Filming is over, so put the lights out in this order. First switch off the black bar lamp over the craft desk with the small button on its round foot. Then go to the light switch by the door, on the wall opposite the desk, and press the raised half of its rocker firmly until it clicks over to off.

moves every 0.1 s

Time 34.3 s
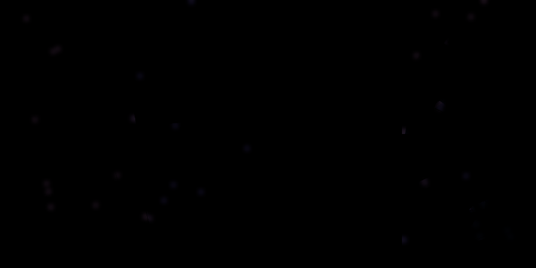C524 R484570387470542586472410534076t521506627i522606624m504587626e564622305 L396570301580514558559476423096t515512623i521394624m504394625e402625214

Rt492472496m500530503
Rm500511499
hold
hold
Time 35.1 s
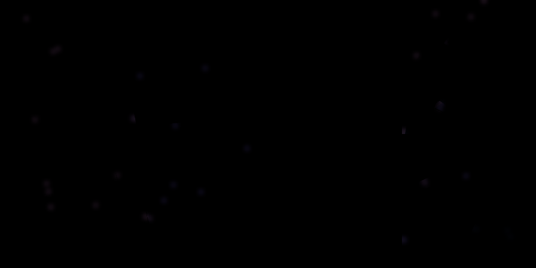C524 R484570387470542586472410534096t515488623i521606624m504606625e564622305 L396570301580514558559476423096t515512623i521394624m504394625e402625214

hold
hold
hold
hold
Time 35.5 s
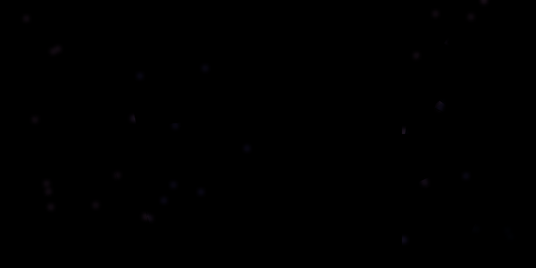C524 R484570387470542586472410534096t515488623i521606624m504606625e564622305 L396570301580514558559476423096t515512623i521394624m504394625e402625214

done
